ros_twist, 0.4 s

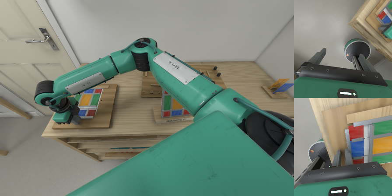R 512 152 35, 0 0 -100, 90 -44 0, 14. L 384 402 274, 0 0 -100, 0 -100 0, 110. Base. Head -28 52. Camera 121 -32 548, 54 -29 -79, -47 -88 0

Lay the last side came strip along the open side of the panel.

right_twist: {linear: {x: 0.041, y: -0.019, z: 0.000}, angular: {x: 0.00, y: 0.00, z: 0.00}}
right_gripper: {position: 0.014}
left_twist: {linear: {x: 0.000, y: 0.000, z: 0.000}, angular: {x: 0.00, y: 0.00, z: 0.00}}
left_gripper: {position: 0.110}
cmd_vel: {linear: {x: 0.000, y: 0.000}, angular: {z: 0.000}}
head: {pan: 0.00, tilt: 0.00}
